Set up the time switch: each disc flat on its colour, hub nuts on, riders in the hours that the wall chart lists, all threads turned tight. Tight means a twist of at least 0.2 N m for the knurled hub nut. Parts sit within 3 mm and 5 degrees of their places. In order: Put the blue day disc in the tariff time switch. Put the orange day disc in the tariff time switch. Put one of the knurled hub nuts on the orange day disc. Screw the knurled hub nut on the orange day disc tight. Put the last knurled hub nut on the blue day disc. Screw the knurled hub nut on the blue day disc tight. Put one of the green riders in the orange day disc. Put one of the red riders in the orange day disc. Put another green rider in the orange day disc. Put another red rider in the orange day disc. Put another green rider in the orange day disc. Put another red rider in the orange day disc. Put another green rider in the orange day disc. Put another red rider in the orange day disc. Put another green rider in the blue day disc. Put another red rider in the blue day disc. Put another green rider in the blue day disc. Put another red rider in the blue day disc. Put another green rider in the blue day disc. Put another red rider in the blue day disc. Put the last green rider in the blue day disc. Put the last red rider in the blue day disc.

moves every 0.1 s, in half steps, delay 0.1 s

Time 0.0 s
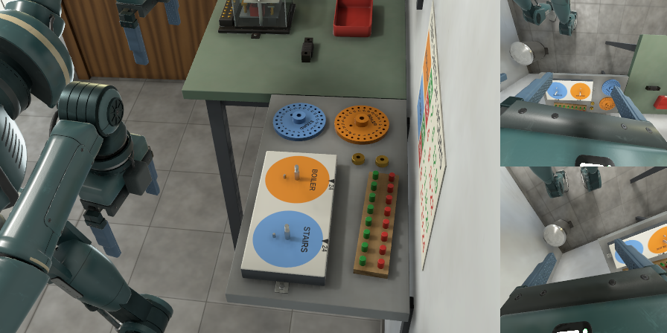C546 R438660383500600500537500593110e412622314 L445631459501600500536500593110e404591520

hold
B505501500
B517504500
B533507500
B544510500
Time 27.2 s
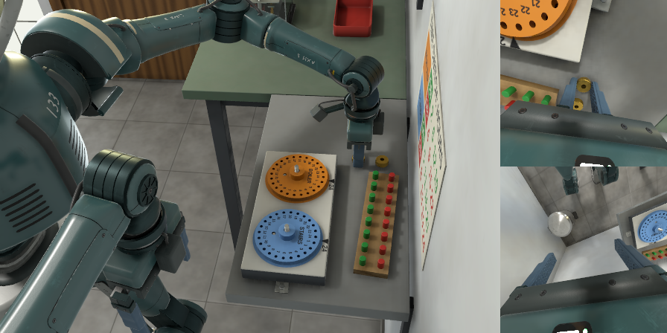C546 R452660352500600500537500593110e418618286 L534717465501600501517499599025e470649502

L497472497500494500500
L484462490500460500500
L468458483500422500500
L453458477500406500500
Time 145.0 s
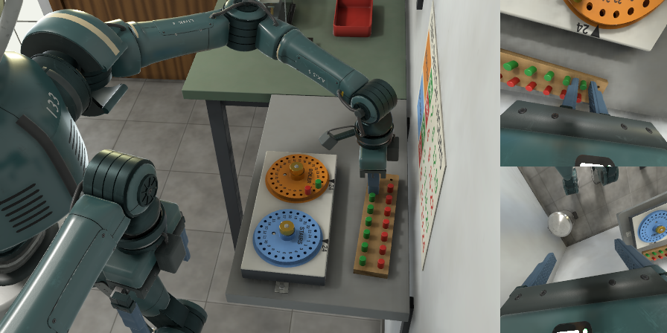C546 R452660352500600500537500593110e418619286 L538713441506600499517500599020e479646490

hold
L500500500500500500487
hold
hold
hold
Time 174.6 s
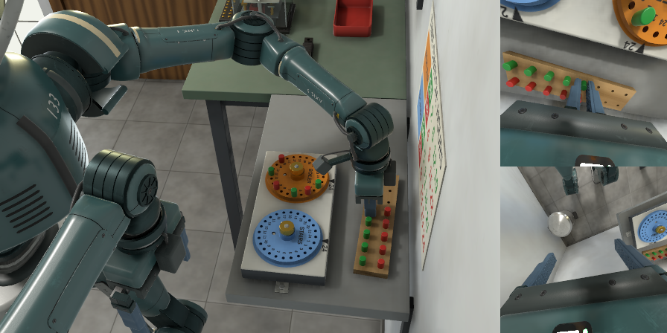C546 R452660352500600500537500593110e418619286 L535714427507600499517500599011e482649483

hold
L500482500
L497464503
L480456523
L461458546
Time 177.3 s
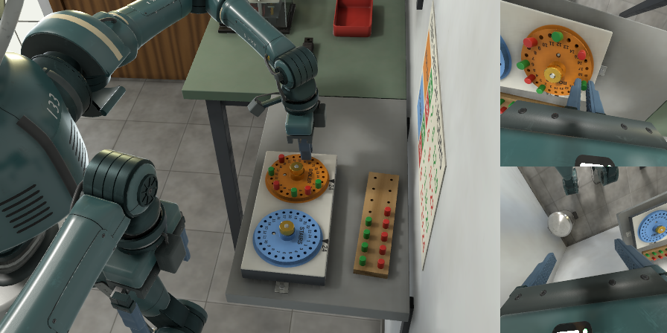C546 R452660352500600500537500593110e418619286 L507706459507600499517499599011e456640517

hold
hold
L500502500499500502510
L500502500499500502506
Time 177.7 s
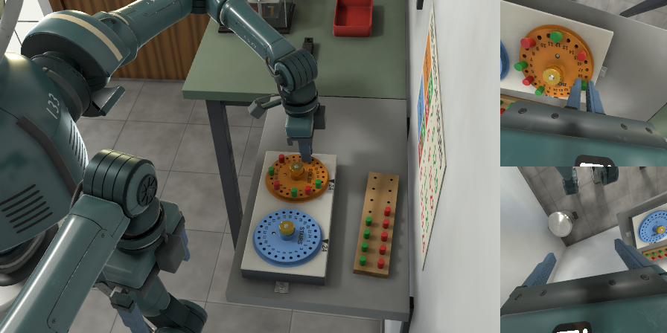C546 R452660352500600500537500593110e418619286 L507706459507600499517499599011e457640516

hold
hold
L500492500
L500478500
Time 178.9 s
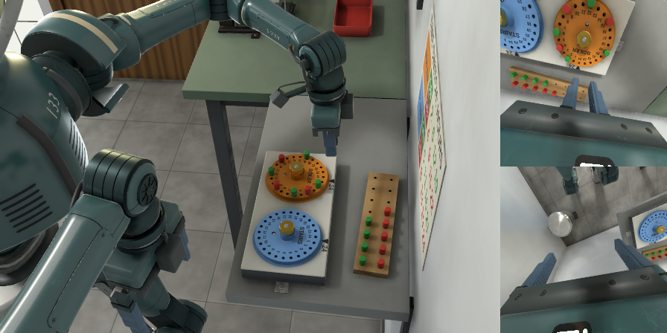C546 R452660352500600499537500593110e418619286 L520691446508600499517500599020e469640505

L568526437
L565536440499500496500
L557544446
L545548456
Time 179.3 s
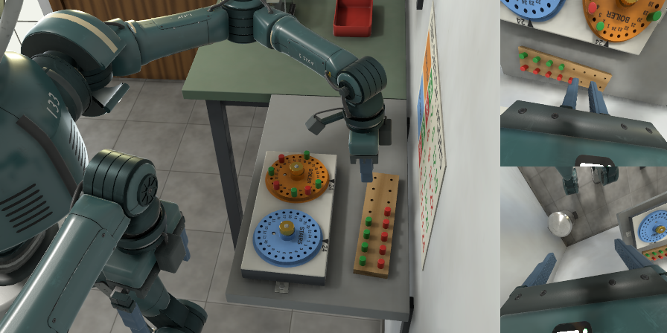C546 R452660352500600499537500593110e418619286 L536698430510600498516500599020e482644485

L531548471499500496500
L520540486
L508530494
L503518499
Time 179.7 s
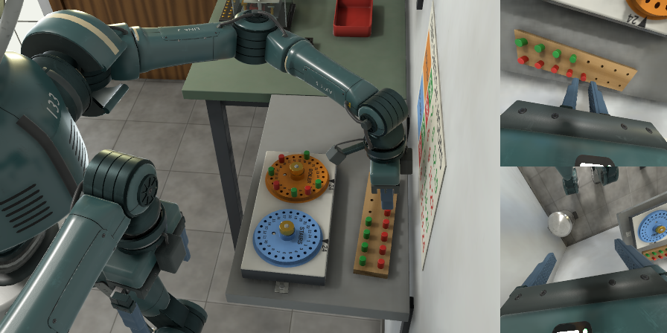C546 R452660352500600500537500593110e418619286 L542706425511599499516500599020e484647479

L500510500
hold
hold
hold
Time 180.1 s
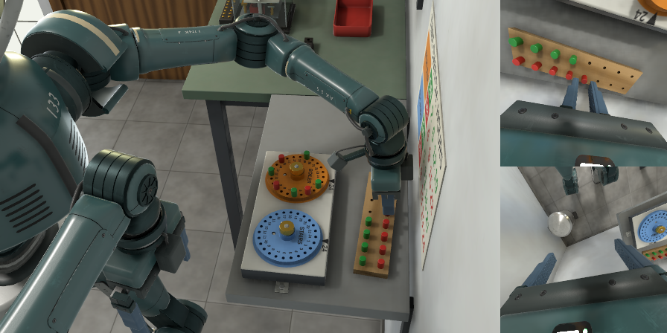C546 R452660352500600500537500593110e418619286 L542709424512599498516500599020e484648479

L499512502
L499522502
L499522502
L500514500
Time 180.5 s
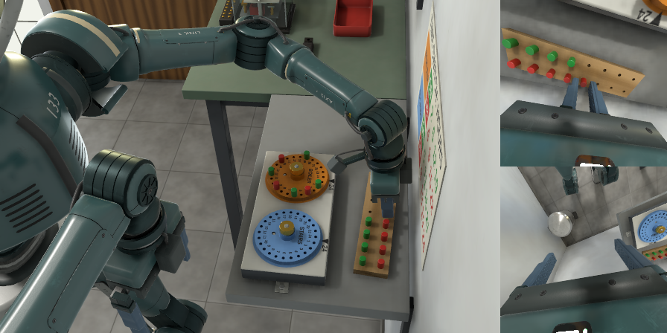C546 R452660352500600500537500593110e418619286 L542712425512599499516499599020e484649479

L501508498
L500506500
hold
hold
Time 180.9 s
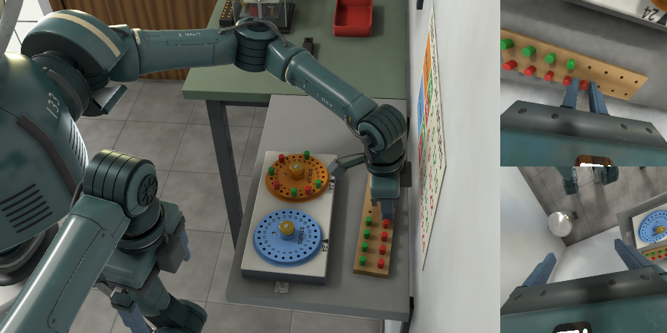C546 R452660352500600500537500593110e418619286 L542714425512599499516499599020e484650478

L498498499500500500487
hold
hold
hold
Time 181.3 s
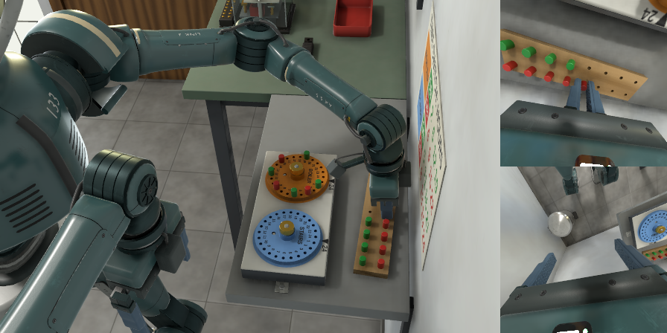C546 R452660352500600500537500593110e418619286 L542713425512599499516499599011e484650479

hold
hold
L500484500
L497468501
L481460517
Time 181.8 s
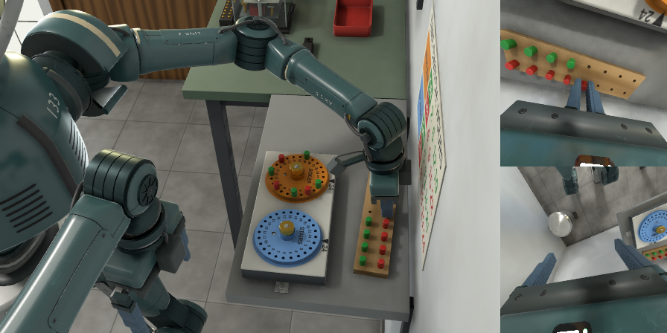C546 R452660352500600500537500593110e418619286 L542711425512599499516500599011e484650479

L462460536
L446466553
L434474562
L428480566
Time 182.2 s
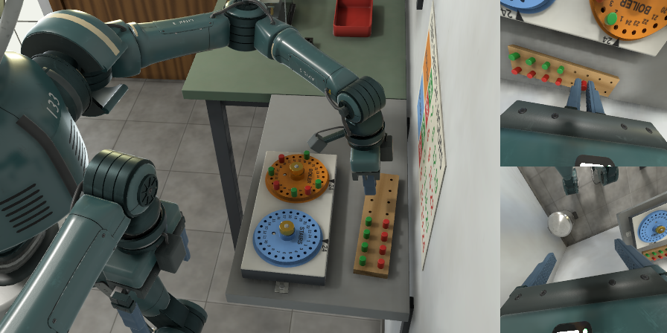C546 R452660352500600500537500593110e418619286 L531702435513599498516499599011e477645494

L427484566
L435492560
L444498551
L460506535
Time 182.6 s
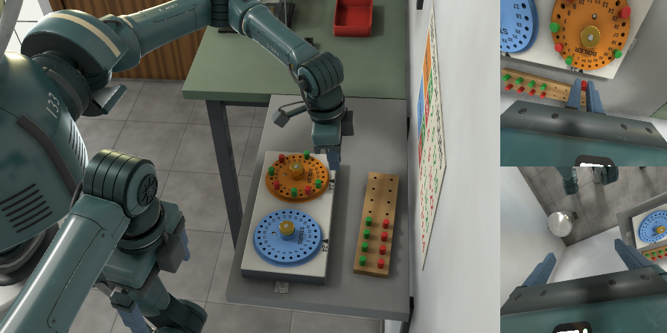C546 R452660352500600500537500593110e418619286 L518700447512599498516499599011e468642506

L475512523
L488512511500500500500
L497510503
hold
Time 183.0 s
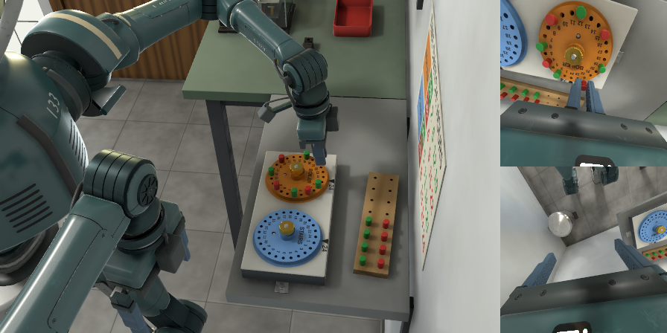C546 R452660352500600500537500593110e418619286 L513702451512599498517500599011e462641512

hold
hold
L500502500
L499504502
L499508502
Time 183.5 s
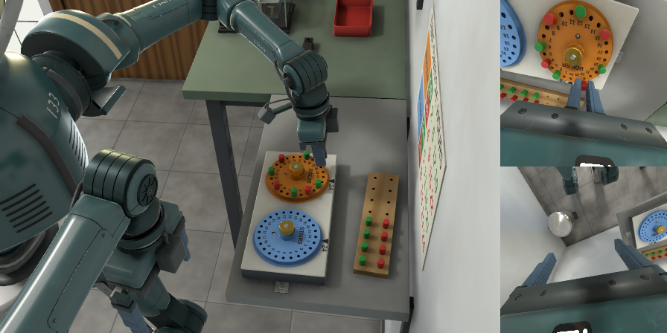C546 R452660352500600500537500593110e418619286 L513703451512599498517500599011e462641512

L500510500
L500512500
L500512500
L500512500
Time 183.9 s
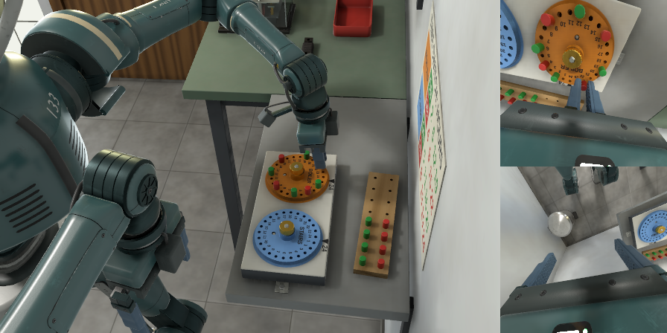C546 R452660352500600500537500593110e418619286 L513705451512599498517499599011e462642512

L500512500
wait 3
L500500500
hold
hold
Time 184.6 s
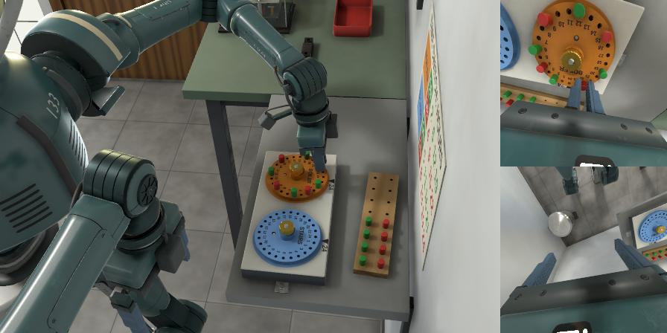C546 R452660352500600500537500593110e418619286 L513706451513599499517499599011e462642512

hold
L500500500500500500510
L500500500500500500506
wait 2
L500496500
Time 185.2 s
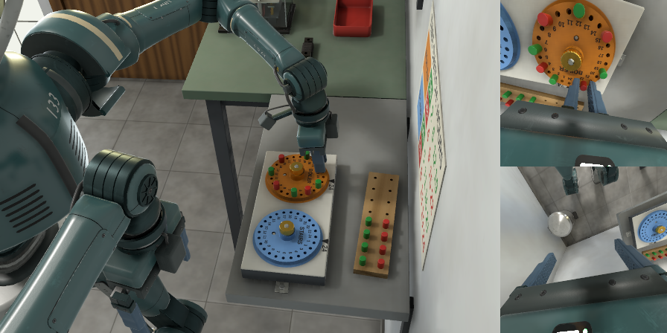C546 R452660352500600500537500593110e418619286 L513706451512599499517499599017e462642512

L500484500
L503466499500500500503
L505446493499500502500
L511438481
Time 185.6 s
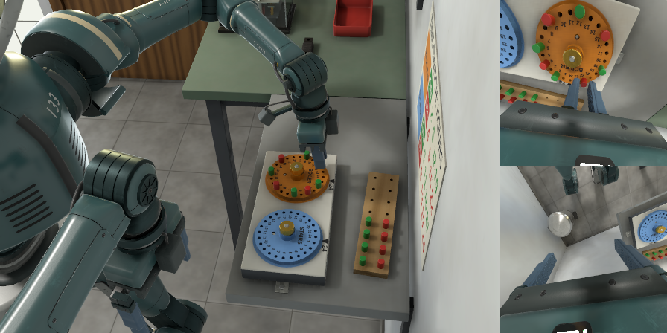C546 R452660352500600500537500593110e418619286 L514702451513599498517500599019e462641512

L526448456501500503500
L539470435
L547498425501500503500
L547524425501500503500
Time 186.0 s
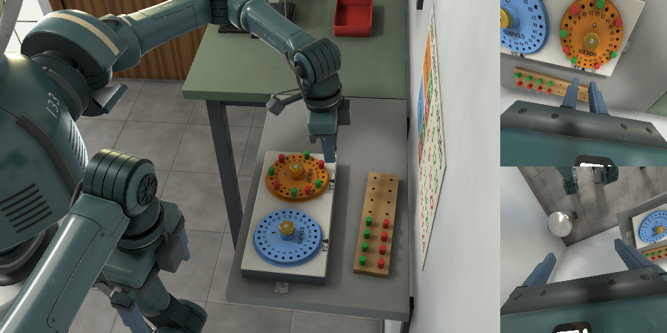C546 R452660352500600500537500593110e418619286 L519692442511599498516500599020e470641504

L544540426501500503500
L541546431499500502500
L535548442499500502500
L528546457
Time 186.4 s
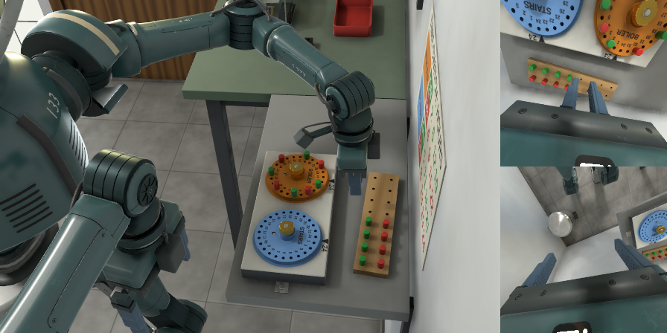C546 R452660352500600500537500593110e418619286 L529700425507600499516500599020e482647484

L518538472500500500500
L510526484499500502500
L505518493
L501510498
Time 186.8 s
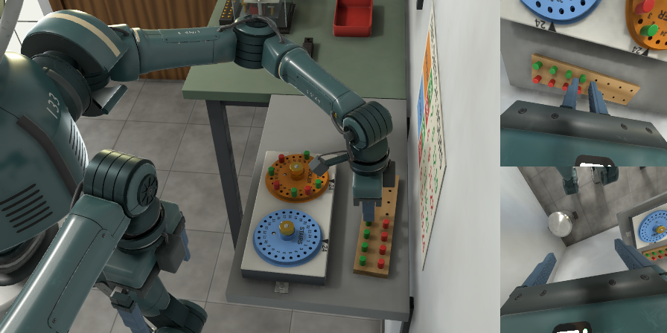C546 R452660352500600500537500593110e418619286 L533707419506600499516500599020e484650479

L500504500
hold
hold
L497512501
L497522501
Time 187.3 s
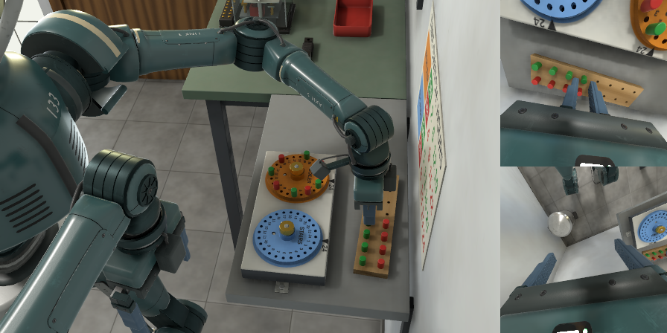C546 R452660352500600500537500593110e418619286 L533709419506600499516500599020e484650479

L500522500
L500514500
L500510500
L500506500
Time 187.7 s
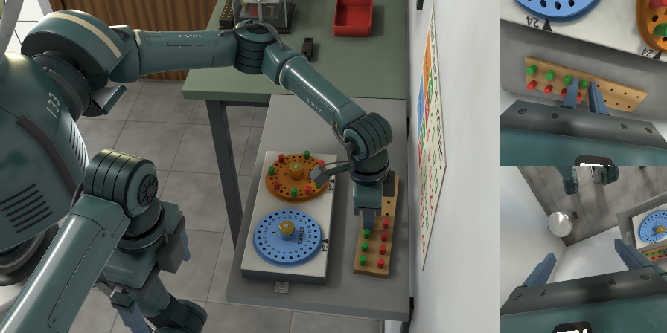C546 R452660352500600500537500593110e418619286 L533713419506600499516500599020e483652478

hold
hold
L500500500500500500487
hold
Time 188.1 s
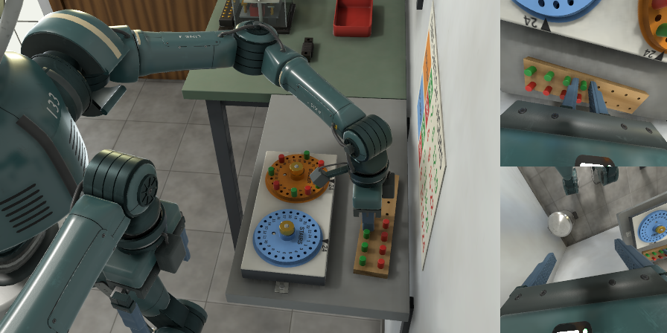C546 R452660352500600500537500593110e418619286 L533714419506600499516500599020e483652478

hold
hold
hold
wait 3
L500482500
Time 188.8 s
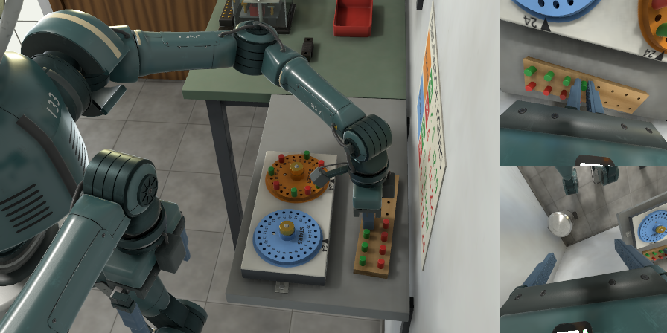C546 R452660352500600500537500593110e418619286 L533714419506600499516500599011e483652478

L495464496
L474456485
L449458470
L428462458
